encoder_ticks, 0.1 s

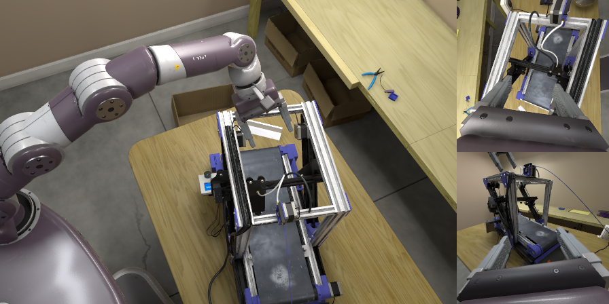R joints 94 52 56 101 -106 -77 139, 263 -293 223, 96 27 -7, 28 -94 22, 94. L joints -13 54 -1 50 -149 -67 -116, 615 -45 412, 8 -50 -86, -87 39 -31, 83. Torso joints 732. Camera 205 -322 1173, 35 35 -87, 75 -67 3
3123,2643,2681,3202,845,1174,3629,94,1905,2667,2039,2619,354,1283,730,83,732

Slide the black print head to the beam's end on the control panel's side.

3121,2643,2681,3203,847,1173,3629,94,1914,2607,2050,2684,365,1305,710,94,732
